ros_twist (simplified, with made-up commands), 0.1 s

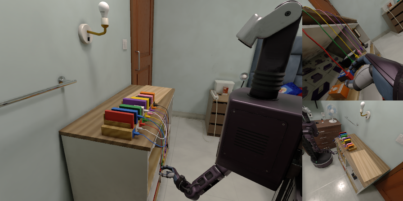R 426 -114 512, 91 39 -13, 40 -92 1, 27, tips 12 19 104, 20 59 105, 6 59 105, -9 34 55, -18 33 50. Base. Camera 27 493 1214, 59 -73 -34, -77 -64 3

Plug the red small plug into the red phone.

twist: {linear: {x: 0.009, y: 0.000, z: -0.001}, angular: {x: 0.00, y: 0.00, z: 0.00}}
gripper: {position: 0.021}
thumb: {thumb_x: -0.001, thumb_y: 0.065, thumb_z: 0.000}
index: {index_x: 0.000, index_y: -0.061, index_z: 0.000}
middle: {middle_x: 0.000, middle_y: -0.051, middle_z: 0.000}
ring: {ring_x: 0.000, ring_y: 0.000, ring_z: 0.000}
little: {little_x: 0.000, little_y: 0.000, little_z: 0.000}
cmd_vel: {linear: {x: 0.000, y: 0.000}, angular: {z: 0.00}}
